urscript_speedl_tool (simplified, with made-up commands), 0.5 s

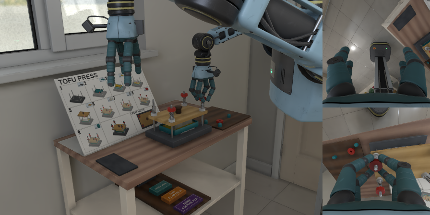R 154 340 1166, 0 100 0, -82 0 -57, 8, tips 19 -13 131, 19 12 131, -19 11 131, -19 -12 131. L -89 142 705, 0 100 0, 10 0 99, 112, tips 19 66 131, 19 -66 131, -19 -66 131, -19 66 131. Base. Camera 489, -1 31 95, 100 3 0

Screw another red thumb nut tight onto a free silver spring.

right: speedl(in_tool([0.000, 0.000, -0.001, 0.00, 0.00, -0.24]), a=5)
right: rq_move(205)
right: set_thumb([0.000, -0.010, 0.000])
right: set_index([0.000, 0.010, 0.000])
right: set_middle([0.000, 0.009, 0.000])
right: set_ring([0.000, -0.009, 0.000])
left: speedl(in_tool([0.000, 0.000, 0.000, 0.00, 0.00, 0.00]), a=5)
left: rq_move(0)
left: set_thumb([0.000, 0.000, 0.000])
left: set_index([0.000, 0.000, 0.000])
left: set_middle([0.000, 0.000, 0.000])
left: set_ring([0.000, 0.000, 0.000])
set_base([0.000, 0.000, 0.000])
